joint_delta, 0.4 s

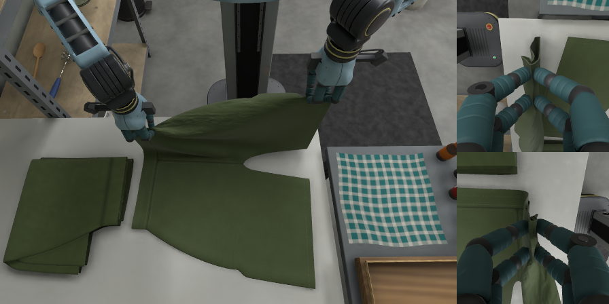R joints 113 53 -117 92 -75 86 35, 492 -329 153, -9 1 -100, -100 1 9, 2, tips 18 -10 131, 19 8 132, -19 7 132, -19 -9 132. L joints 120 33 -108 95 -64 86 56, 475 80 259, -1 0 -100, 100 0 -1, 0, tips 18 7 132, 19 -9 132, -19 -8 132, -19 9 132. Torso joints 671. Base. Camera 845 -123 790, -41 0 -91, 2 100 0

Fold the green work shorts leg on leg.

R462416509355535534440498t500529482i500457464m500459465r500541466 L463435502348491517420500t501469479i500542465m500542464r500458466 B500500500
